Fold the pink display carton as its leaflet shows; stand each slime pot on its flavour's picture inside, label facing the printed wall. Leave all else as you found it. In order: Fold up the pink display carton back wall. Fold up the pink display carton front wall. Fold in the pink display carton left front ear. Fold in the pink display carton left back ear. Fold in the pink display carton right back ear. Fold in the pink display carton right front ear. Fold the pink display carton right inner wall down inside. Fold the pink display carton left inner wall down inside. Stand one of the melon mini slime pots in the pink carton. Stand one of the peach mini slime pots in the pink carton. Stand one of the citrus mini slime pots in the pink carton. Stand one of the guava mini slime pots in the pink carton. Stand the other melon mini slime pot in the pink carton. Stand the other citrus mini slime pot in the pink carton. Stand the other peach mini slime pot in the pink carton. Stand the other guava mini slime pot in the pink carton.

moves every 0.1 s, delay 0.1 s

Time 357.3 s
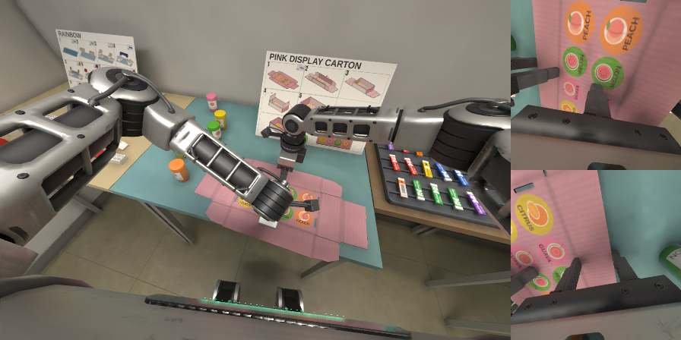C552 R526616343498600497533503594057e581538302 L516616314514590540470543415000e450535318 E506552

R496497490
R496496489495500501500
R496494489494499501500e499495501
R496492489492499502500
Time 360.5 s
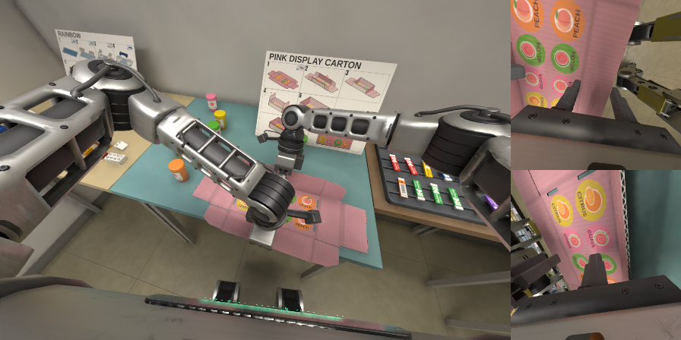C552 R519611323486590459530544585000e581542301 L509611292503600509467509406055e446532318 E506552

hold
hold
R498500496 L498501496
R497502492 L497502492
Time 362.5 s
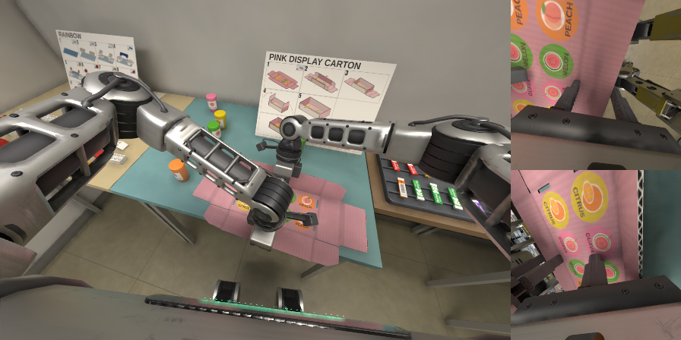C551 R519616321486591460530542586000e581545301 L509616292501600505467505406057e447536318 E506552

L503492511
L503490511504500498500
L503487512506500497500
L503485513508499497500
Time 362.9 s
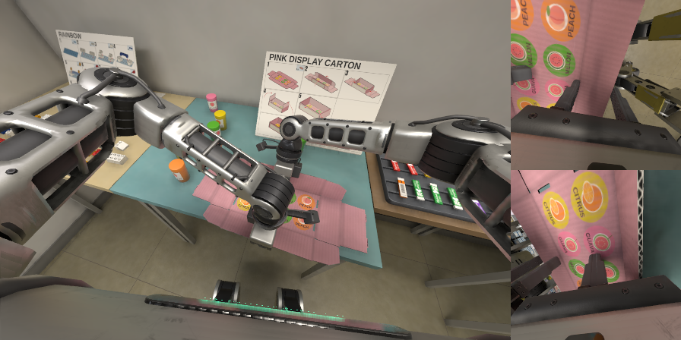C551 R519616321486591460530542586000e581545301 L509614292502600505467505406057e446535319 E506552

L504482515510499497500
L505480517513500496500
R497512493 L506479521516500494500e503480501
R498512494 L507480525519500494500e506482501
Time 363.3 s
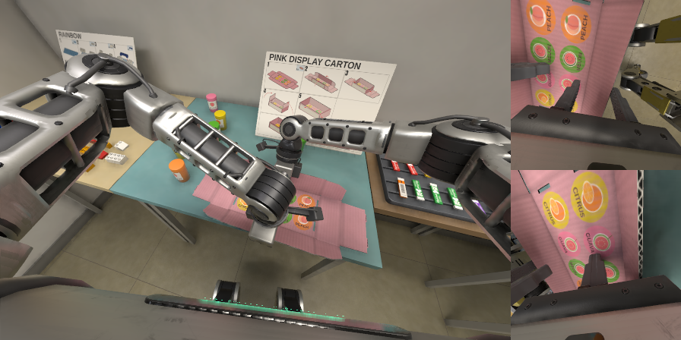C551 R519616321486591460530542586000e581545301 L510606295507598519467520408057e447527319 E506552

R498511495 L509485529520499494500e506488501
R498510496 L509492529519500493482
R499509498 L509501526516500494500
L507510523513500495462
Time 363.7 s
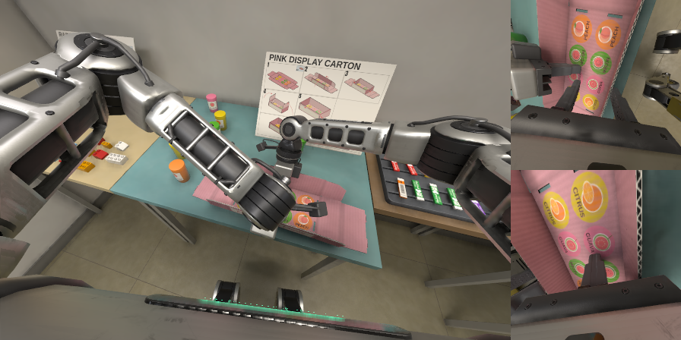C551 R519617321486590459530543585000e580545301 L513600305515589543470546416056e449525319 E506552

R499509499 L505519517510500497500
L503523512507500498500
L503516509505500498500
L502505507503500498506
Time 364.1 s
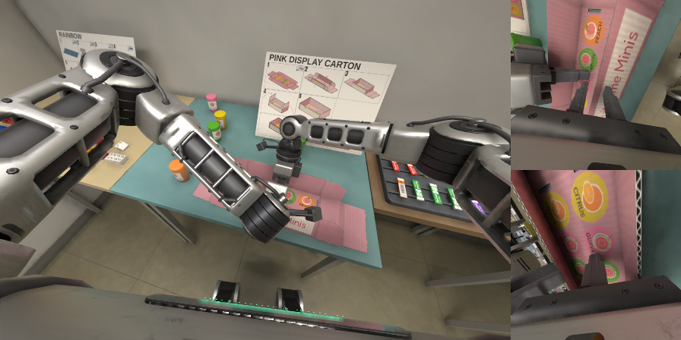C551 R519616321486590459530543585000e580545301 L515607310518583552472556422018e451531319 E506552

R499510498 L500497501497499501500
L497490493490499504515
L492489479487500504500e494487501
Re499503500 L487491472487500504512
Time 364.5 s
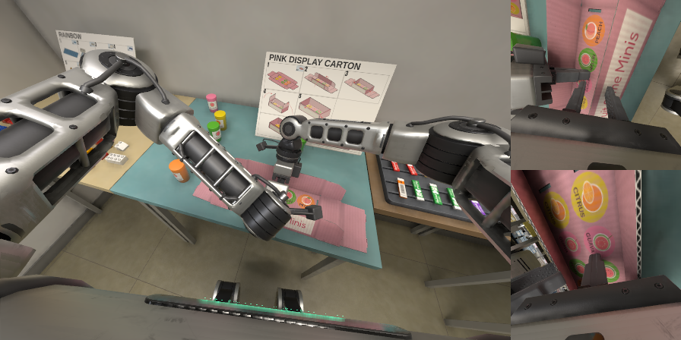C552 R518617321486590459530544585000e580545301 L514606309516586549472551419037e450529319 E506552

L480493483491500503500
L473494500496500501520
L466497510
L462498515500500500522
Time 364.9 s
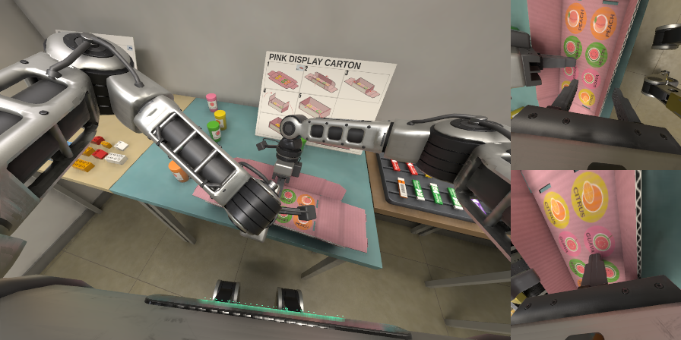C551 R518616321486590459530544585000e580545301 L506602302513592537470539413069e443524319 E506552

L461499520
L462501523500500500514
L463503524e453488483
L464504522500500500505e457492480
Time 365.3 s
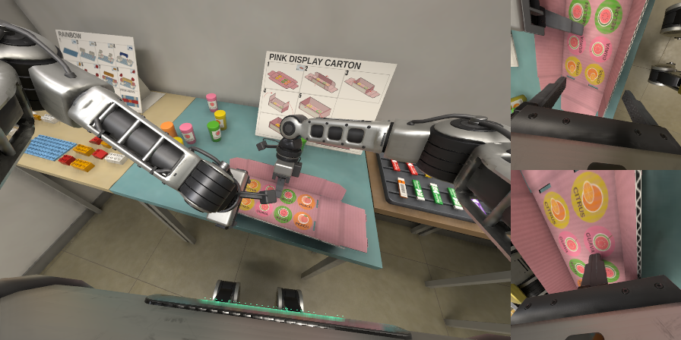C552 R519616321486590459530544585000e580544301 L487601311513592537470539413105e416519312 E506552

L470504518e462501480
L477504514e469509482
L487502508
hold
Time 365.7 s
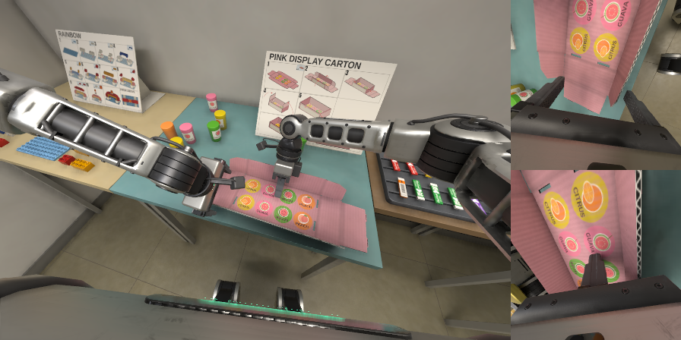C552 R519616321486590459530544585000e580545301 L476603318513592537470539413110e404520306 E506552

hold
hold
L504501513
L509502525
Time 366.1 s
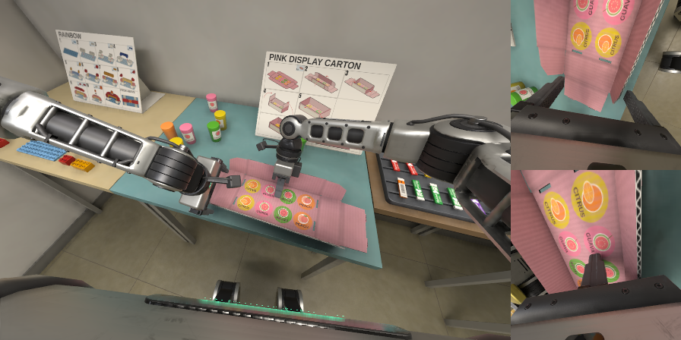C551 R519616321486590459530544585000e580545301 L475603319513592537470539413110e404520305 E506552

L517502528
L523501524
L529501514
L528501505500501500500
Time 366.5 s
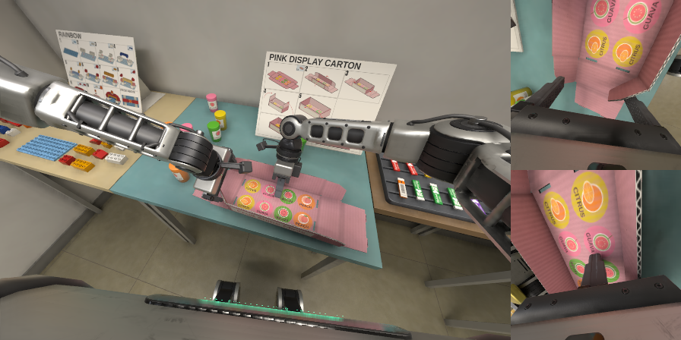C551 R519616321486590459530544585000e580545301 L481603329513592537469539413110e410520309 E506552

L504499508499505500500
L481498516496509501500
L477501529492511504500
L489505534489512505500
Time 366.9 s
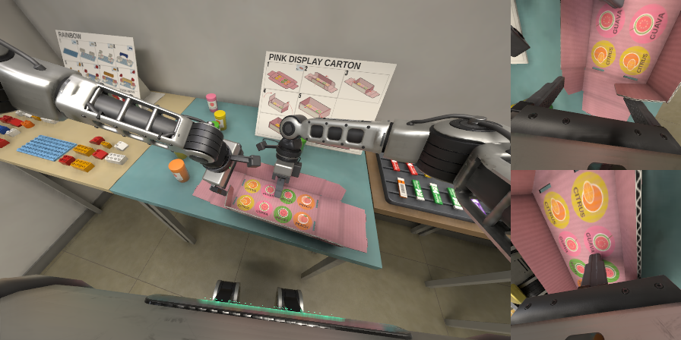C551 R518616321486590459530544585000e580545301 L483603333514593533462536415110e411519310 E506552

L496510524487511507500
L496514509486508508500
L496514499486506509500e520505509
L495513492487505509500e519505508
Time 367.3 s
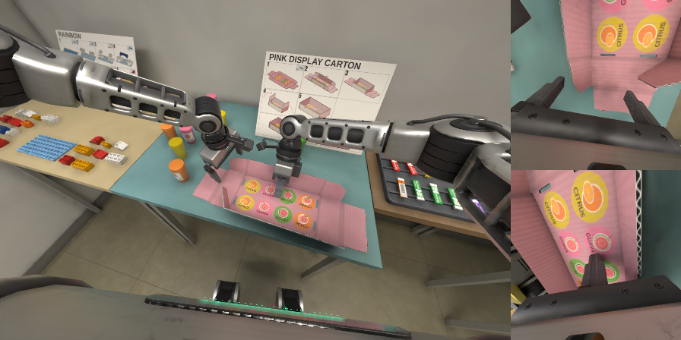C552 R519616321486590459530544585000e580545301 L480607343508599513447515417110e416518312 E506552

L492512480492504505500e505502502
L490512470497501502492
L497510469499495500500
L509508476500489500470
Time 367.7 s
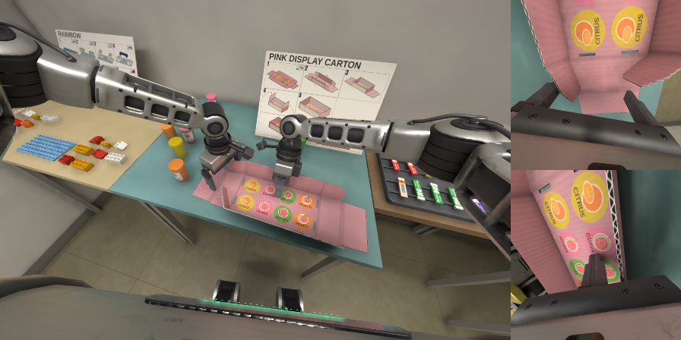C551 R519616321486590459530544585000e580544301 L477612333500600500443500418102e419519313 E506552

L523508483500485500500
L532506489500484500500
L532504493500488500500
L527502494499492500527
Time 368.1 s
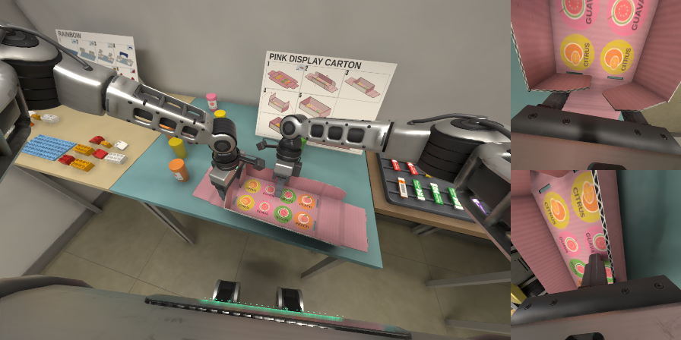C551 R519616321486590459530544585000e580544301 L485614327500600501460501408080e425521316 E506552

L518501497
L510500499
hold
hold
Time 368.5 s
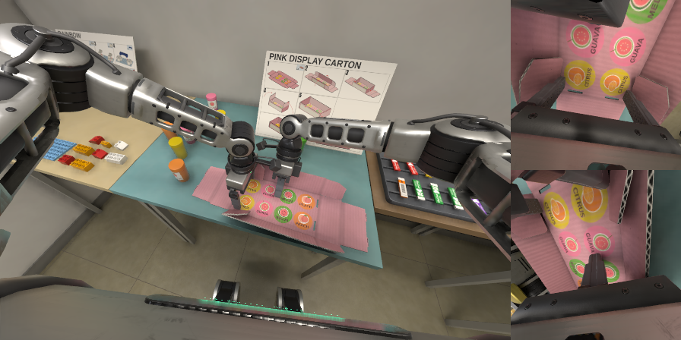C552 R519616321486590459530544585000e580544301 L493615324500600500467500406107e432523317 E506552

L499499502
L495499503500500500493e495495499
L479496508e483493496
R500507498 L464491513e468488491
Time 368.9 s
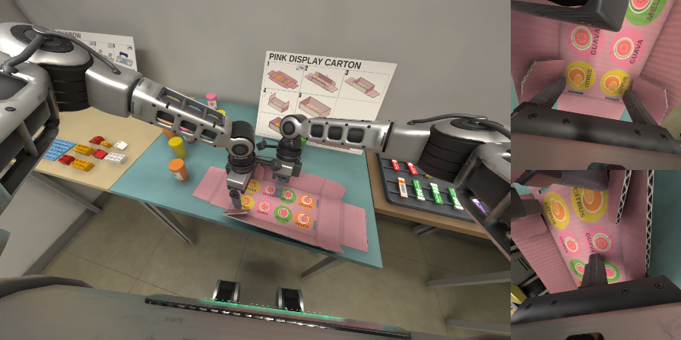C552 R518616321486590459530544585000e580545301 L492615325500600500466500406100e429522317 E506552

R503495497 L469480510
R506480497 L484470502
R510464498e516479498 L498464489500500500500
R513458499500500500520e518475497 L508465477500500500505
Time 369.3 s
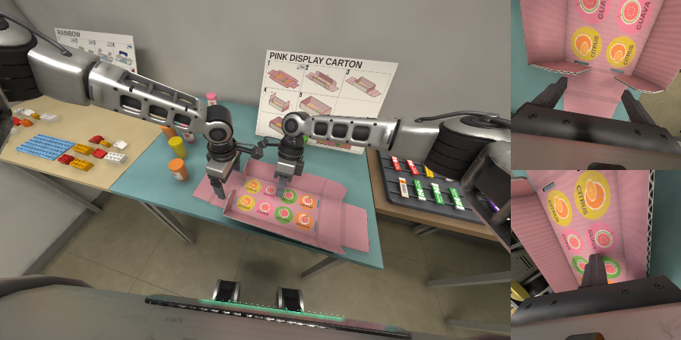C552 R520610320486590459530544585000e585539300 L481604327500600500467500406100e419513312 E506552

R521464501e519479495 L521479470
R530474504500500500531 L532494467499500501506
R539485507 L537501466
R544492507500500500530 L536503467499500500503
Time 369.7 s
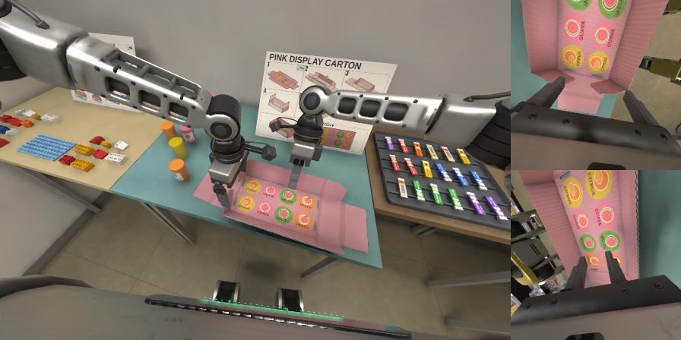C552 R529597321486590459530543585049e592534298 L489597316500600500467500406107e425510314 E506552

R545495508 L531503471e536501506
R544498507501500500522 L524502478499500500500
R540507498e521498484 L513501488
R533515488499500500510e519501484
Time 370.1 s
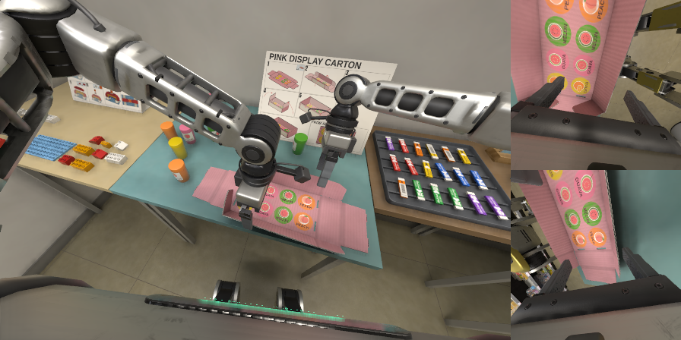C552 R549594324485590460530543585100e602532291 L503597303499600499467499406110e440510317 E506552

R523519483
R515519483
R507511490
hold
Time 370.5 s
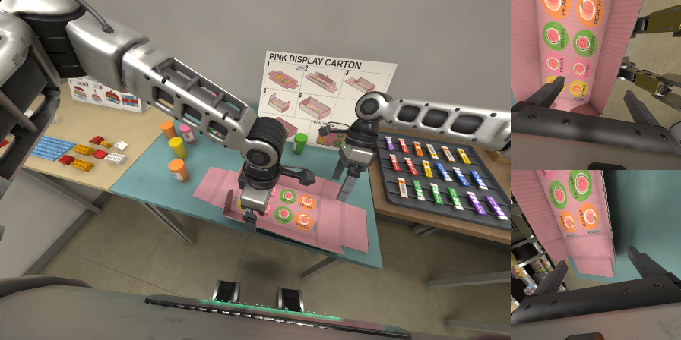C552 R560602317485590459530544585110e610534284 L504597302499600499467498406110e441510317 E506552

hold
R500501500499499500500 L501516499
L501532498500499500500
L501537501
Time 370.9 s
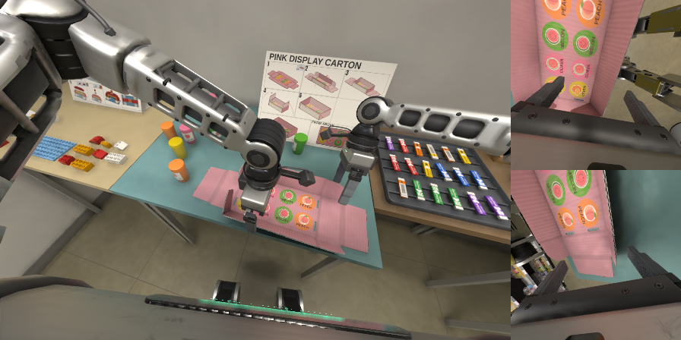C552 R560602317486590458529544585110e610534284 L504602302499600498467498406110e443515318 E506552

R500500499501500499500 L502533505
R498501493503500499500 L502527505
R495502487505500499500 L501521504e505511501
R493502480 L501514503
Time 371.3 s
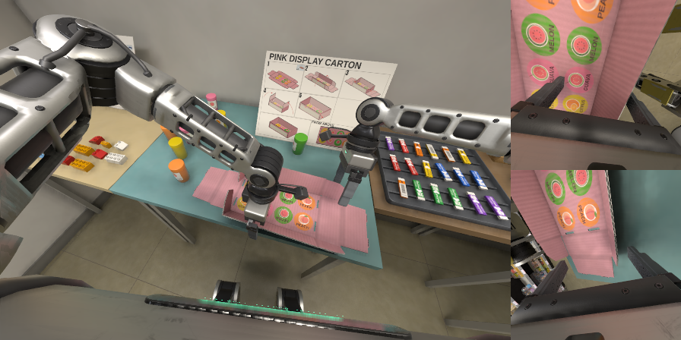C552 R560602316486591460529542586110e611534283 L505615303499600498468498405110e445522318 E506552

R490502476 L500511501500500500490
R485503476500500500500 L501510503
R478502478 L501510505497500501480
R470501487 L501510505
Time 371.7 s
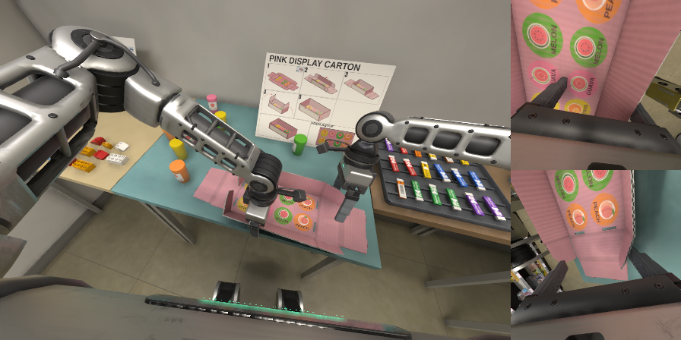C552 R556604306487592464530538587110e614534280 L505618305500600501468501405100e447524319 E506552

R472500496499500500500 L502510508498500501487
R497498496501504500500 L502510509
R521497490504509499500 L502510507497500500491
R526501483507512497500 L502510507497500501500
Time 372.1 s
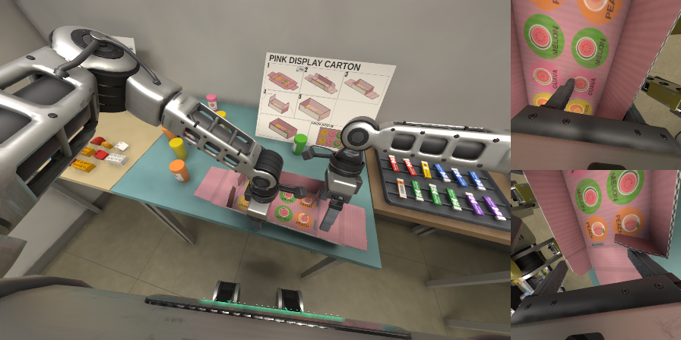C552 R548604301487593465533537587110e613535281 L507618307500600501468501405075e447524319 E506552

R516505480510512495500 L501510505
R508510487512510493500
R505514496513508492500
R504514503514506491500e500501501
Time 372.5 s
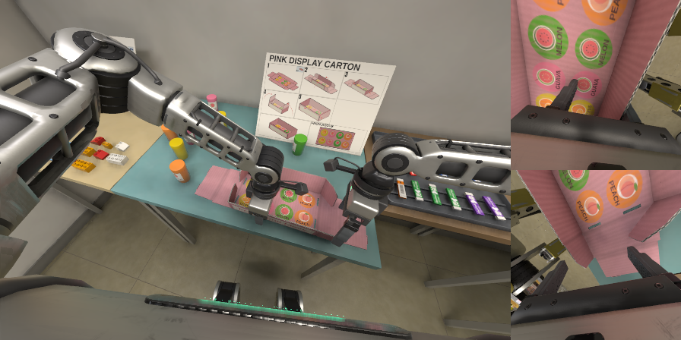C551 R555606294489598482550521584110e622534269 L507618309500600501468501405065e447524319 E506552

R505513507513504491500
R506511514508503495500
R505511518502502499492
R498510521500496500500
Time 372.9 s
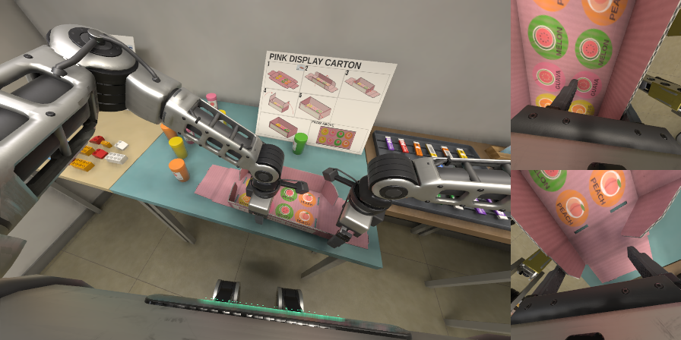C551 R557610297500600500558500582110e621534270 L507616309500600501468501405065e447523319 E506552

R489508523500489500478 L499510501
R477507519500485500500
R469506513500484500500
R468504508500486500500
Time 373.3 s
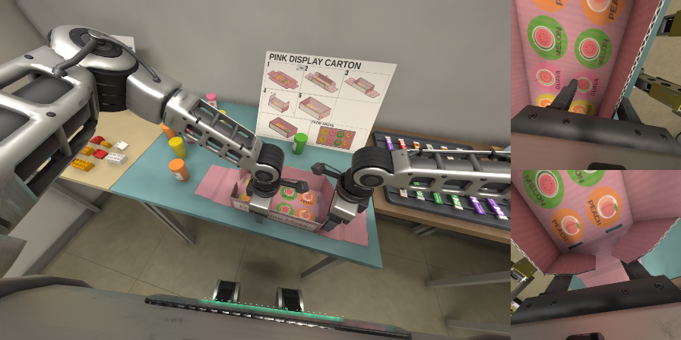C551 R551614305500600500543500590080e613537281 L507617310500600501468501405065e447523319 E506552

R472502507500491500527
R481501505
R489501503
hold
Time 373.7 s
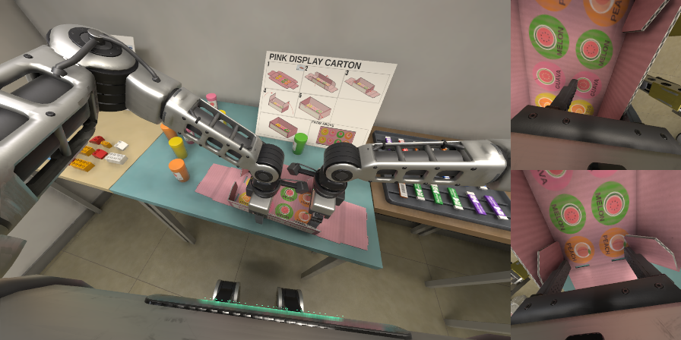C551 R542614308501600500532499595106e607538287 L507616309500600501468501405065e447523319 E506552

hold
R496501498
R501501496500501502494e504496497
R517497491
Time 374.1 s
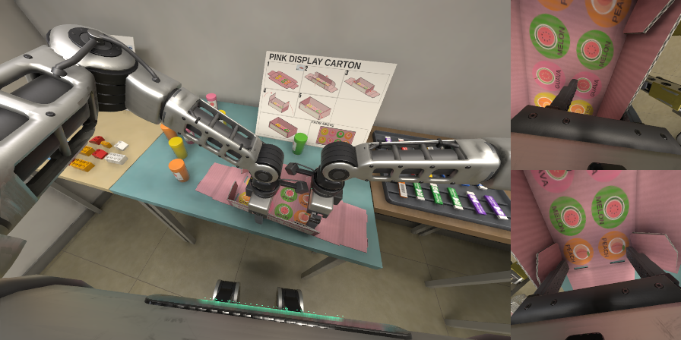C551 R542615308501600500532499595105e607538287 L507616309500600501467501405066e447523319 E506552

R536493487500501500497
R541494487500500500500
R537498491499498500484
R540501493499496500500
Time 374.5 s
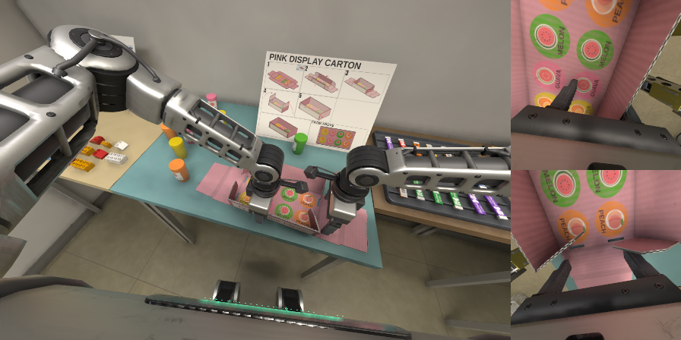C551 R556612303500600501532499595082e619534273 L507617310500600501468501405065e447524319 E506552

R545503494500495500484
R548504494500494500500
R546503495499494500491
R540503496499495500500
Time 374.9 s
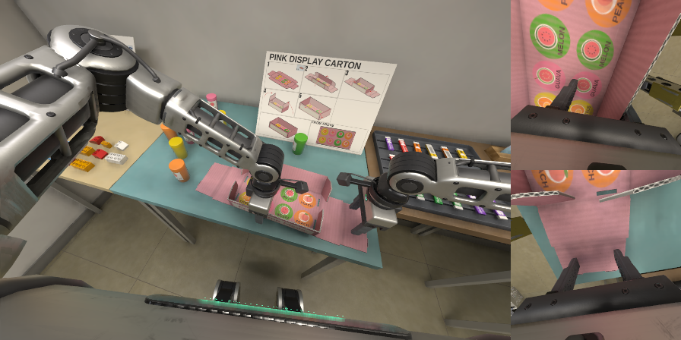C551 R573613300500600501525500597064e626532259 L507617310500600501468501405065e447524319 E506552

R531503497500496500500
R517502498
R505501500500499499500
hold
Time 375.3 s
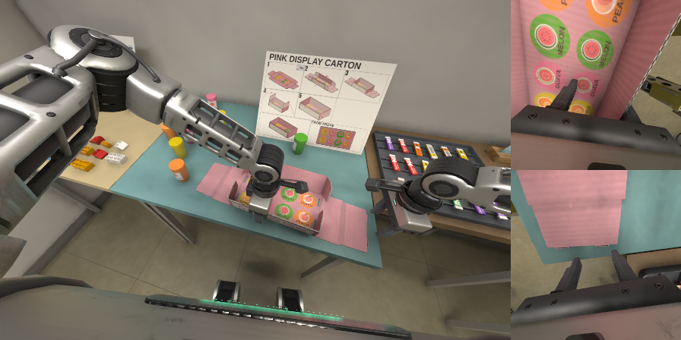C551 R586614298499600500519500598055e630530248 L507617310500600501468501405065e447524319 E506552

hold
hold
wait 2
R500501502
hold
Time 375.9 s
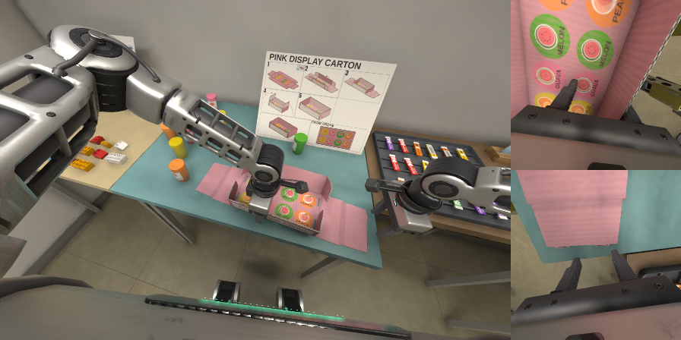C551 R586614299500600500519499598055e630531249 L507617310500600501468501405065e447524319 E506552

hold
hold
R500508500500503500500
R499514499500505500500
R496511501
